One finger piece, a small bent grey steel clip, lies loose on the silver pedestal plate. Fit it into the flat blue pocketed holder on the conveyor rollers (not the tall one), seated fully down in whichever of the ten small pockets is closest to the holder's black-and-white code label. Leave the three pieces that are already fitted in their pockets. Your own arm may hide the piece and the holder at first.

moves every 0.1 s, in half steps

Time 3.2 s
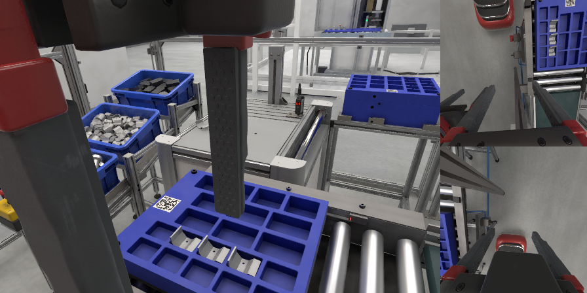C526 R484555234500600500454500411080e435478242 L491528273500600500546500589080e456460309

R493498501 L497498501500500500460
R493496501 L501500507500496500460
L505504521497488501460
L515510541496476504460
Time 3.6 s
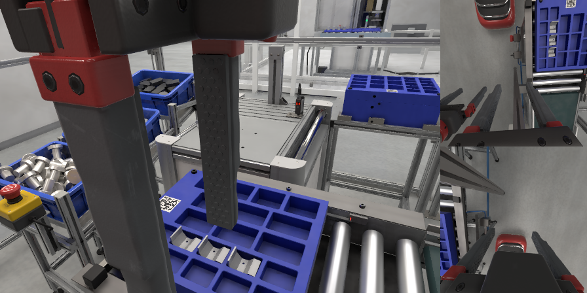C526 R484555234500600500454500411080e435478242 L491529274500600499543501590045e456460309

L523516561492466507468
L528522574491458509500e527524567
L528524581489454508500
L529524584489452508500
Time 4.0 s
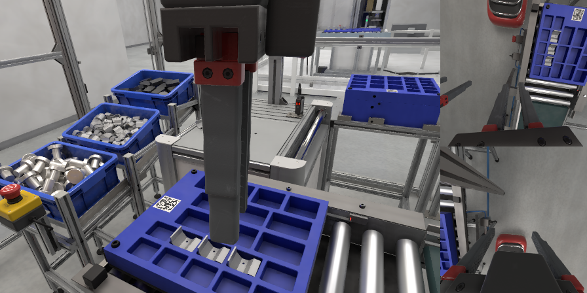C526 R484555234500600500454500411080e435478242 L496533286496600494521507598021e460463320

L527524583489452508500
L527522585489452508500
L527522585490452506500e513522576
L527522585490452506500e510526579
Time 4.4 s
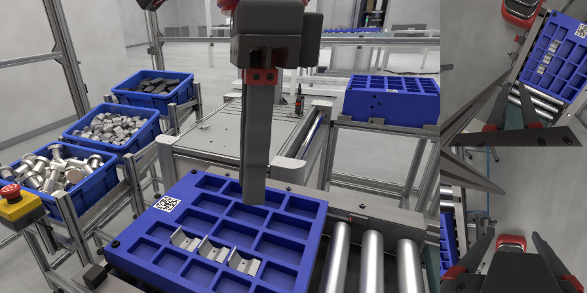C526 R484555234500600500454500411080e435478242 L501537300494599486493513599021e462466333

L523522583490452506500
L522520585490452506500
L519520586490452506500
L517520587491452504500e498522575
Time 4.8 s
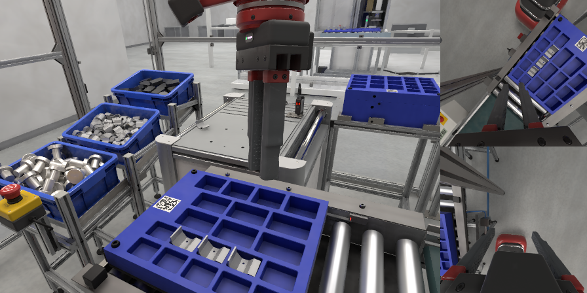C526 R484555234500600500454500411080e435478242 L506541314495598479466518592021e463470345

L514518588491452504500
L514518588491452504500
L514514588489452504500
L514514588489450504500
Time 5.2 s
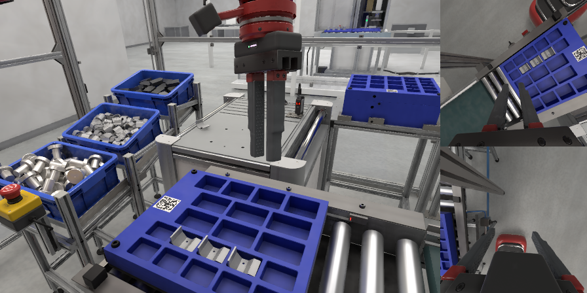C526 R484555234500600500454500411080e435478242 L509544328499596473442522579021e461473358

L511514589491450504500e487516570
L509514589491452504500
L509514589492452503500
L506514590492452503500
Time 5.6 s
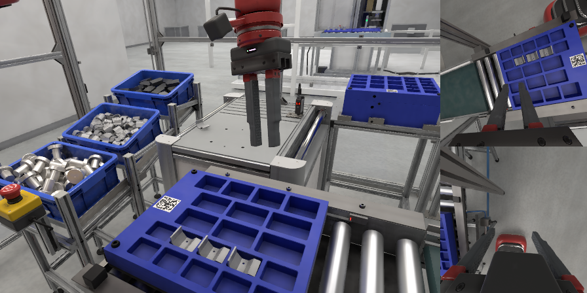C526 R484555234500600500454500411080e435478242 L511547343504595468422523559021e459475369

L507512589492450503500
L504512589490452502500
Re502502501 L502512589490452502500e477514560
L500512589490452502500e477516560
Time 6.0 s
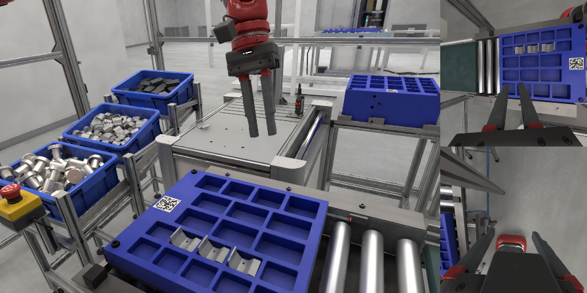C526 R484555234500600500454500411080e435478242 L512550358512593465409525534021e455476380

L500512589493450501500e475512554
L499512591493450501500
L497512590493452501500
L497510590491452500500
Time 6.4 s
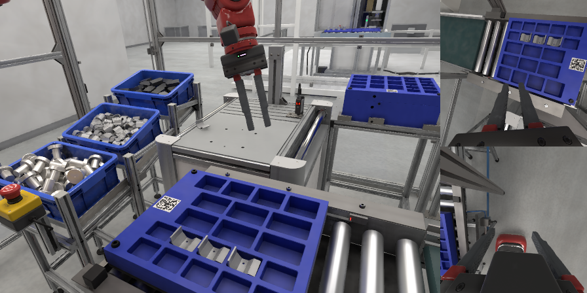C526 R484555234500600500454500411080e435478242 L512552373521591465403524507021e450478389

L497510590491452500500
L493512590491450500500
L491510589491450500500
L491508589492450498500e475502541
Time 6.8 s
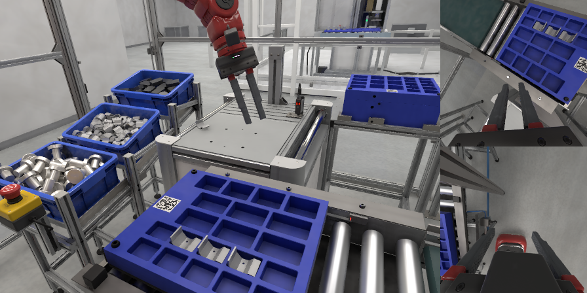C526 R484555234500600500454500411080e435478242 L512555387530590467405524478021e446477397

L488510590491452500500e475504541
L488510590492452498500e474502538
L486510589494452499500e473506536
L485508589494450499500e469518536
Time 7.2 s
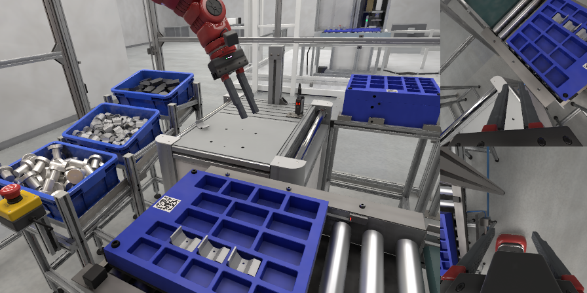C526 R484555234500600500454500411080e435478242 L511557402538588472415522453021e441478404

L483508588492450498500
L482508589492450498500
L480506588493452496500
L478506588493452496500
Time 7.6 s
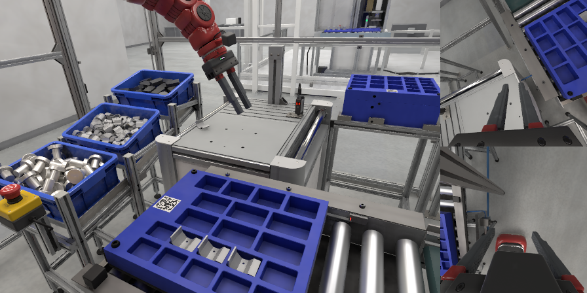C526 R484555234500600500454500411080e435478242 L508559417546586479431520430021e436480409

L476508588493450496500
L472514587492450498500
L472516587493450496500
L471522584493452496500
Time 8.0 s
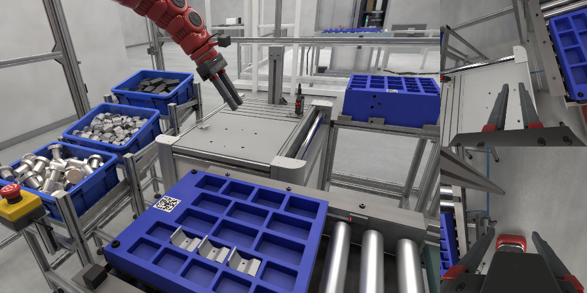C526 R484555234500600500454500411080e435478242 L504561432552585489454516413021e432479414

L468528582493452496500
L466528581496452496500
L462528579496450496500
L460530580496450496500
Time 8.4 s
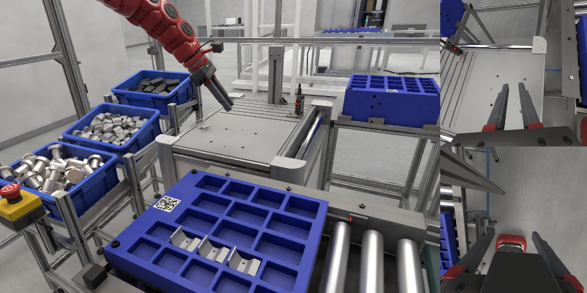C526 R484555234500600500454500411080e435478242 L499567445556583500480514403021e429481418

L458530579494450495500
L456530579495450493500
L455530576495450493500
L452530572495450493500
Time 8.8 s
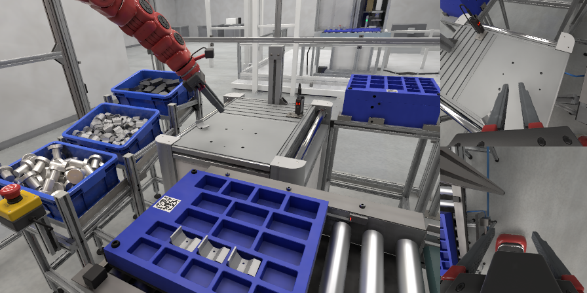C526 R484555234500600500454500411080e435478242 L493572458557581512508510401021e426485421

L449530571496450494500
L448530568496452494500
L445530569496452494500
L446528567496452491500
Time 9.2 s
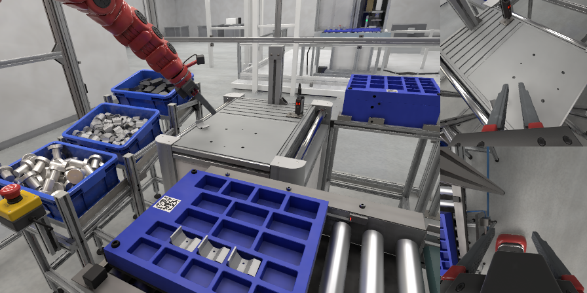C526 R484555234500600500454500411080e435478242 L486577468555580523531506405021e423489424

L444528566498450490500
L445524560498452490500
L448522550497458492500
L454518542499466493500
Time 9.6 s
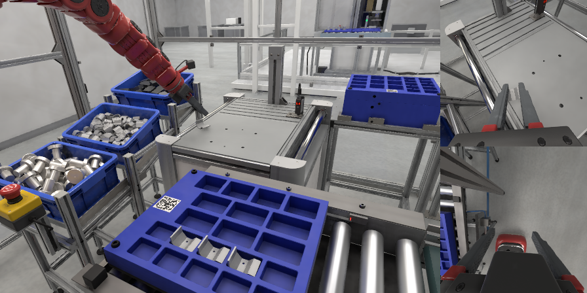C526 R484555234500600500454500411080e435478242 L476582480551578537557501418021e419493425

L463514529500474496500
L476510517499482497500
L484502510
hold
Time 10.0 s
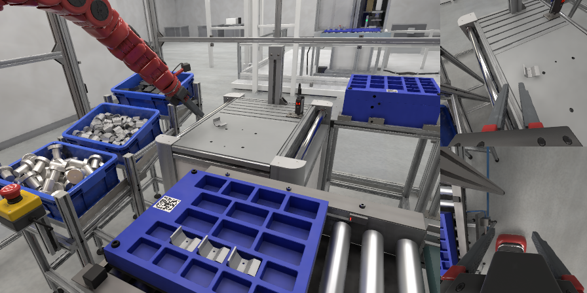C526 R484555234500600500454500411080e435478242 L473584483549577541565499424021e418496426

L496496500
hold
hold
L509488500504500497500
L525478504505500494500
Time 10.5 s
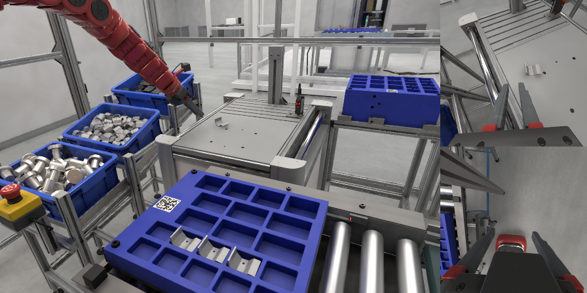C526 R484555234500600500454500411080e435478242 L473584483549577542565500424021e419496426

L546464507509500491500
L563454507511502488500
L570452508512502486500
L565458508511502488500
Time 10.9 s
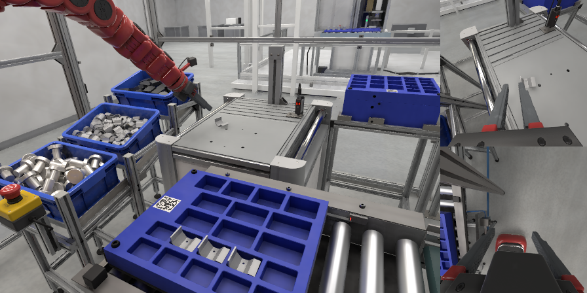C526 R484555234500600500454500411080e435478242 L480579484552573545565500424021e422496424

L553472506510500489500
L538484505508500493500
L521490504505500494500
L508494502
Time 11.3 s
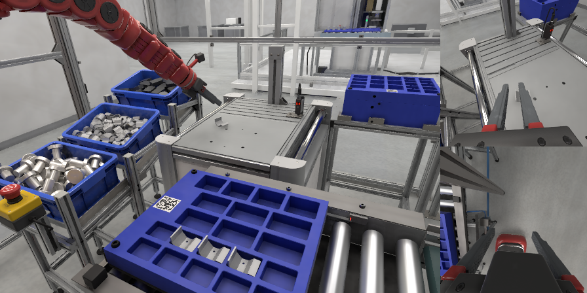C526 R484555234500600500454500411080e435478242 L490575486556567548565500424021e425498422

hold
hold
hold
hold
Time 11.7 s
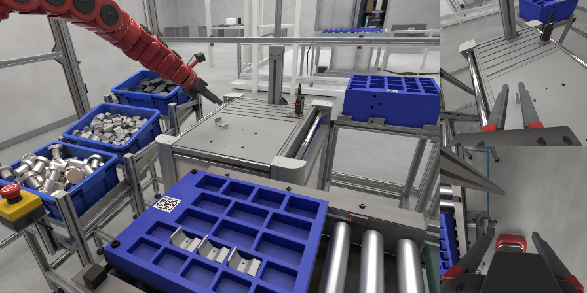C526 R484555234500600500454500411080e435478242 L490575486557566548565500424021e425498422

hold
L493494496
hold
L493494496
hold
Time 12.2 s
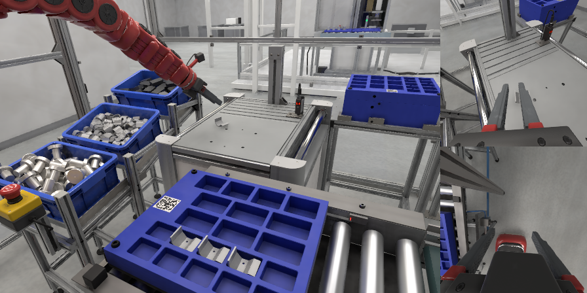C526 R484555234500600500454500411080e435478242 L490575486557566548565500424021e424498423

hold
hold
hold
R494504499 L496502498
R494518499e500522500 L496518498e501524498
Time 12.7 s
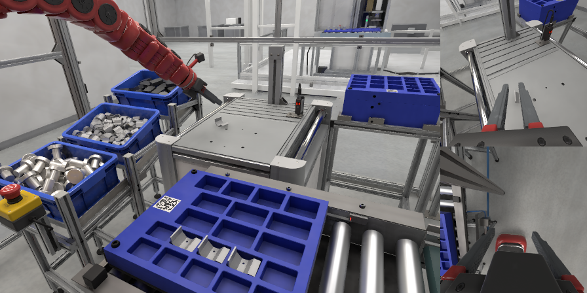C526 R484555234500600500454500411080e435478242 L490575486557566548565500424021e424498423

R494536499e500540500 L496536498e501542498
R496548500e500552500 L497548496e501554498
R496544500e500548500 L496544498e501550498
R496530500e499534502 L496528498e501536498
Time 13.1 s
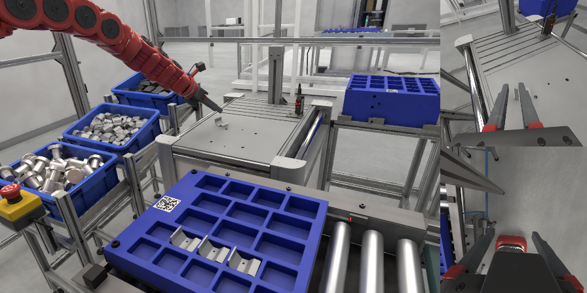C526 R484563234500600500454500411080e435485242 L490583485557566548564500424021e424505422

Le504518502
hold
hold
hold
hold
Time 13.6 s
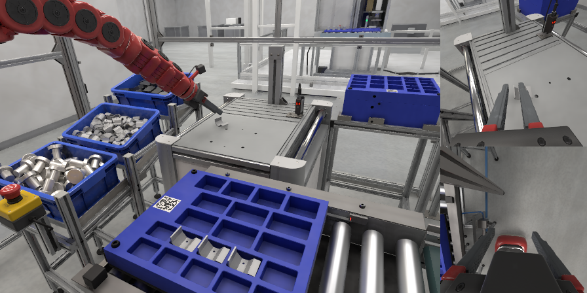C526 R484564234500600500454500411080e435488242 L490584485557566548565500424021e424507423

L498508499
L498518499
L498526499
L499526497499500502500
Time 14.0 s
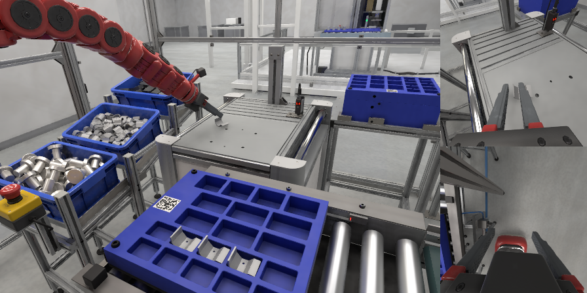C526 R484564234500600500454500411080e435488242 L490587486557567548565500424021e425510422

L496518500
L496512498
L496504500
hold
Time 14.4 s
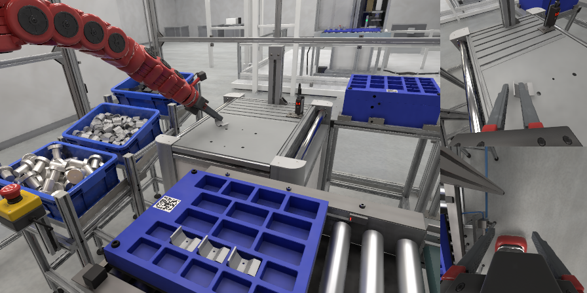C526 R484564234500600500454500411080e435488242 L490590486556567548565500424021e426513422

L496498498
L496498498500498500497
L496498498500498500496
L496496498500500500497
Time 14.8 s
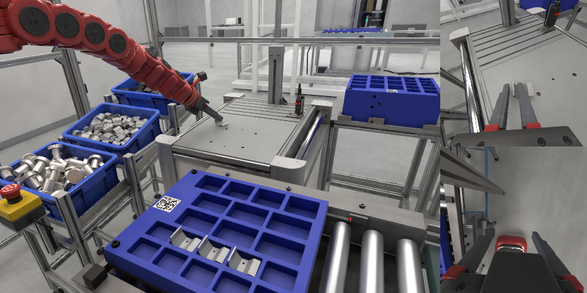C526 R484564234500600500454500411080e435488242 L490590486556567548565500424015e426514421

hold
L496496498500500500497
hold
L497496496501500498497
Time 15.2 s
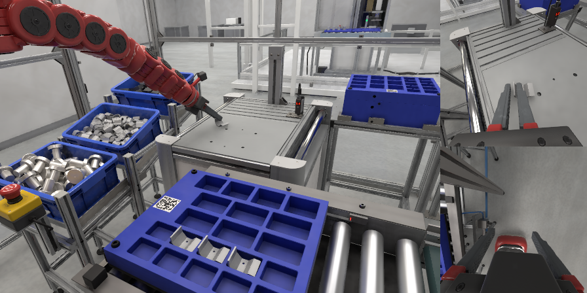C526 R484564234500600500454500411080e435488242 L490590486556567548565500424008e427514421

hold
L495496497500500500497
L495496497500500500500
L497496496
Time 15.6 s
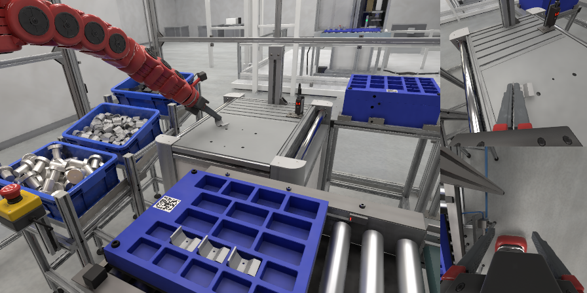C526 R484564234500600500454500411080e435488242 L490590486556567548565501424002e426514421

hold
hold
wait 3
L499494497
hold
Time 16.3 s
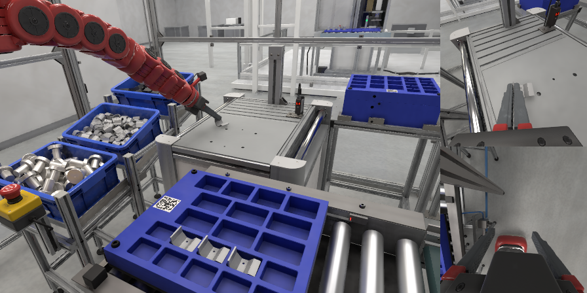C526 R484564234500600500454500411080e435488242 L490590486556567548565500424002e426514421

hold
hold
hold
R493488501e500492500 L496488498e498496499
R493474501e500478500 L496472498e498480499
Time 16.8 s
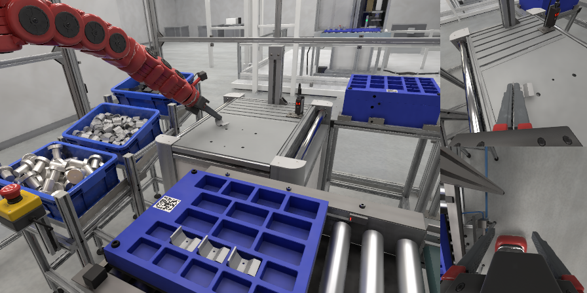C526 R484563234500600500454500411080e435487242 L490589486556567548565501424002e426513421

R494456499e500460500 L496454498e498462499
R494438499e500446500 L497436496e500442500
R494436499e499442502 L496432496e500438500
R493436501e501442503 L495434497e500438500
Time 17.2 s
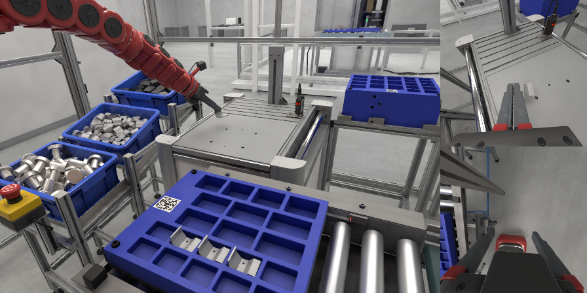C526 R484554234500600500454500411080e435479242 L490580486556567549565501424002e426505422

R493442501e501446503 L497440496e503444499
R493448501e500452500 L497446496e503452499
R494448499e500450500 L497444496e504450497
R494442499e500448500 L496440498e503446499
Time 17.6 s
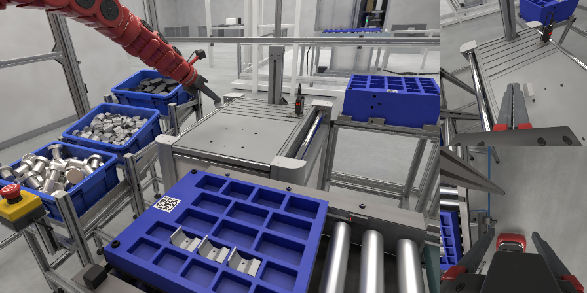C526 R484546234500600500454500411080e435471242 L490571486556567548565501424002e426496422

R494444499e499450502 L496442498e504450497
R494454499e501458503 L496454498e504462496
Re501472503 L496470498e505480494
R493488501e500486500 Le504494496
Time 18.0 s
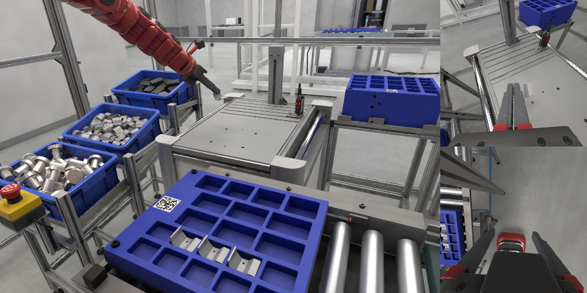C526 R484539234500600500454500411080e435463242 L490565486556567548565500424002e426489421

Re501496498
hold
hold
hold
R494496499
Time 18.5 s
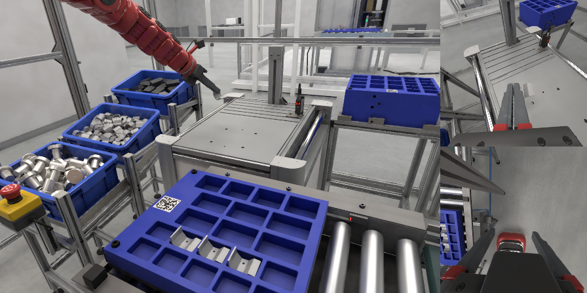C526 R484539234500600500454500411080e435463242 L490565486556567548565501424002e426489421

hold
hold
Le511500496
L505502494504498497500
